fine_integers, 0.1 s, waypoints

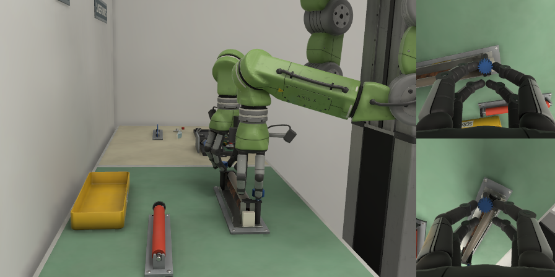R 285 -128 84, 0 0 -100, -93 -36 0, 26, tips 19 -21 147, 18 21 146, -18 20 146, -18 -21 147. L 283 96 84, 0 0 -100, 30 95 0, 22, tips 18 18 146, 18 -20 146, -18 -8 142, -18 8 142. Base. Camera 543 993 377, -18 -96 -19, -98 18 2
28510,-12814,8355,-25927,17717,-18,2599,1857,-2113,14686,1842,2086,14642,-1842,2028,14631,-1842,-2060,14667,28276,9599,8423,-4823,-31016,-13,2197,1824,1808,14558,1842,-1989,14638,-1842,-795,14247,-1842,831,14229,0,0,0

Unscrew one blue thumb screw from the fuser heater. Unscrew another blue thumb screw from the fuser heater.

29728,-12769,8372,-17745,25941,-5,2503,1856,-2110,14691,1842,2115,14676,-1842,2062,14641,-1842,-2036,14574,27496,8634,8462,-15786,-27118,-37,1946,1899,1621,14465,1842,-1901,14585,-1842,-741,14182,-1842,778,14165,1,-1,2
